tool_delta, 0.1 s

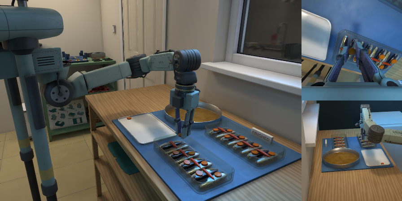R 112 368 713, 0 100 0, 74 0 -67, 20. Base. Camera 451, 0 34 94, 100 0 0

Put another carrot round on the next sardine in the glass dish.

R498504501500500501498 B500500500
